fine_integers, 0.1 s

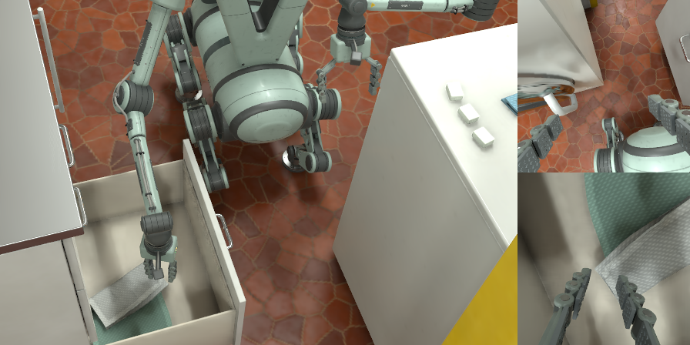R 580 -371 206, 1 0 -100, -40 -92 -1, 40. L 413 130 593, 34 0 -94, 0 -100 0, 116. Camera 1499 -486 1964, -54 21 -81, 26 96 7
58048,-37148,20617,-30680,6452,-149,3970,41343,12968,59306,30912,77,5448,11599

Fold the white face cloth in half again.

57551,-37125,21517,-31108,4303,-240,3970,41327,12972,59288,30913,78,5451,11600
